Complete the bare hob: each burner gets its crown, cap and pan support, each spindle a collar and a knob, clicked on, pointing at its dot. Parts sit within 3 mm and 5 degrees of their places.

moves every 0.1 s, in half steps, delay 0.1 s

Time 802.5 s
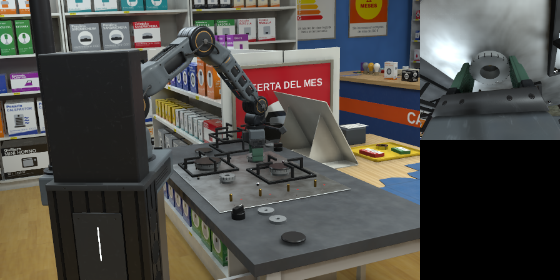C513 R533619664500600500504500400068e484510628

R500500500
hold
hold
hold
R500500500500500500510
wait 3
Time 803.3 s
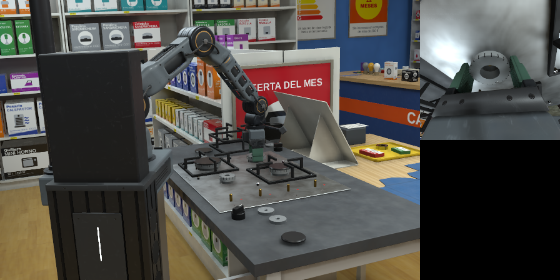C513 R533619664500600500504500400076e484510628

hold
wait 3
R500484500500500500509
R499464502
R497432503
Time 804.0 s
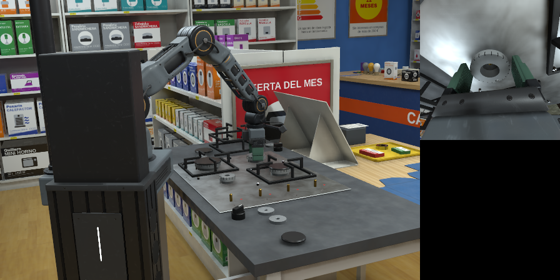C513 R533617664500600500504500400078e484509628

R490410509
R474400522
R457406539500496500500
R438438559500490500500
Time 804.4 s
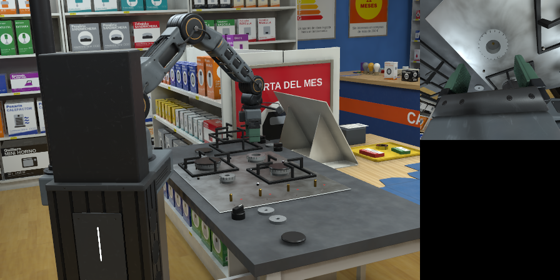C513 R530598667500600501504501400087e477500625

R423474575499486502500
R413500582499484502500
R413512584500480500500
R411516583500478500500
